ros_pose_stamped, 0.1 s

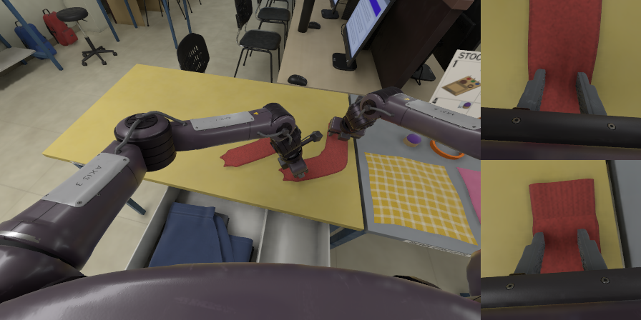R 651 -399 162, 44 -16 -88, -33 -94 0, 40. L 484 -209 162, 11 -41 -90, -97 -26 0, 37. Base. Head 0 55. Camera 127 -2 739, 57 0 -82, 0 -100 0
right_pose: {position: {x: 0.6507, y: -0.3985, z: 0.1622}, orientation: {x: 0.957, y: -0.162, z: 0.238, w: 0.041}}
right_gripper: {position: 0.0399}
left_pose: {position: {x: 0.4837, y: -0.2093, z: 0.1621}, orientation: {x: 0.773, y: -0.595, z: 0.174, w: 0.133}}
left_gripper: {position: 0.0374}
base: {forward: 0.0000, left: 0.0000, turn_left: 0.000}
head: {pan: -0.001, tilt: 0.961}

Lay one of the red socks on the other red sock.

right_pose: {position: {x: 0.6507, y: -0.3985, z: 0.1590}, orientation: {x: 0.957, y: -0.162, z: 0.236, w: 0.040}}
right_gripper: {position: 0.0329}
left_pose: {position: {x: 0.4838, y: -0.2093, z: 0.1592}, orientation: {x: 0.773, y: -0.595, z: 0.173, w: 0.132}}
left_gripper: {position: 0.0332}
base: {forward: 0.0000, left: 0.0001, turn_left: 0.000}
